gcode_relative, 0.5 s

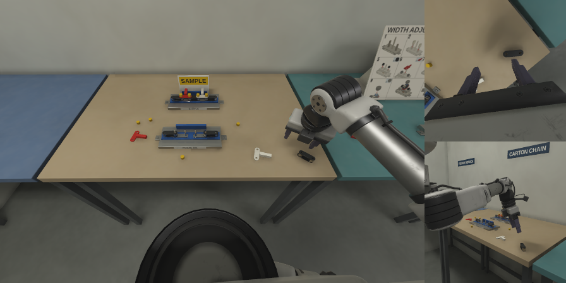R 567 -304 92, 26 -18 -95, -57 -82 0, 68. Camera 246 -5 509, 62 -4 -78, -6 -100 0

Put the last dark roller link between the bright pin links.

G91 G1 X-16.4 Y-45.2 Z-35.9 A-0.3 B-0.1 C-4.4 S67.8
